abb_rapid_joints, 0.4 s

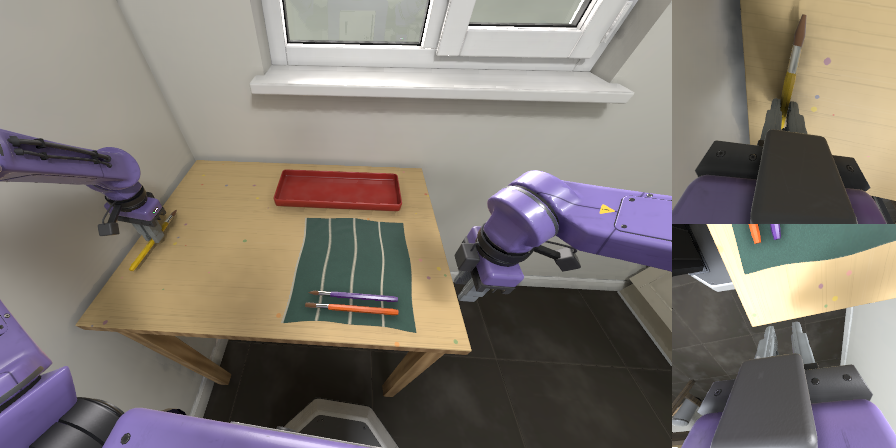R joints 153 50 38 130 96 85 120, 379 -202 105, 0 0 -100, 100 4 0, 24. L joints 150 30 -19 93 -15 -55 2, 469 532 29, 0 14 -99, 1 -99 -14, 12. Torso joints 622. Base. Camera 128 11 535, 65 9 -75, 13 -99 0
T_ROB_R: MoveAbsJ [153.3,50.2,37.9,129.9,95.6,85.2,119.9], vmax, fine, tool0;
T_ROB_R: g_MoveTo 23.9;
T_ROB_L: MoveAbsJ [149.7,30.4,-19.1,92.8,-14.8,-54.9,2.2], vmax, fine, tool0;
T_ROB_L: g_MoveTo 11.9;
Set_torso [621.7];
Set_base [0.0,0.0,0.0];

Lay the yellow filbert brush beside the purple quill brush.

T_ROB_R: MoveAbsJ [153.3,50.2,37.9,129.8,95.7,85.3,119.9], vmax, fine, tool0;
T_ROB_L: MoveAbsJ [154.5,26.9,-13.0,96.5,-14.1,-60.7,-1.7], vmax, fine, tool0;
T_ROB_L: g_MoveTo 0.0;
Set_base [0.1,0.0,0.0];
